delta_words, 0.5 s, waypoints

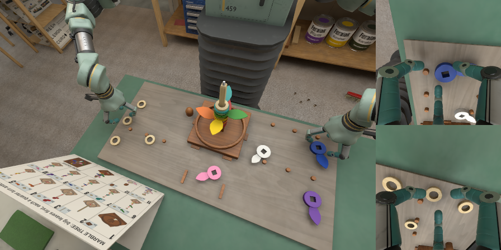R -333 634 395, 0 100 0, 60 0 80, 52, tips 0 -34 135, 29 17 135, -30 17 136. L 416 646 244, 0 100 0, 21 0 -98, 64, tips 0 40 142, 35 -20 142, -35 -20 142. Base. Camera 684, -9 88 46, 100 10 0

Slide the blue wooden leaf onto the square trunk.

R right 0 tipaway 0 open 1t500500500i501500500m500500500 L down 20 away 1 close 7t500496496i496502494m505502494 B500500500
